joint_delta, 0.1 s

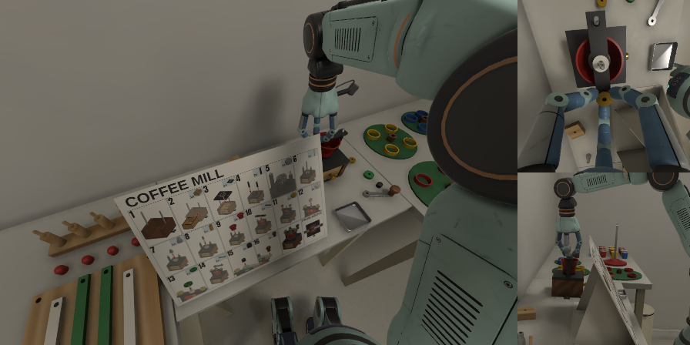R joints -9 14 82 -10 77 -157, 480 41 176, -3 -14 -99, -98 20 0, 18, tips 0 -17 145, 16 9 147, -14 9 145. Torso joints 195. Camera 52 210 557, 61 0 -79, -1 -100 0

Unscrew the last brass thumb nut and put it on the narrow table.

R501501498500504395485t500510495i485491492m514494493
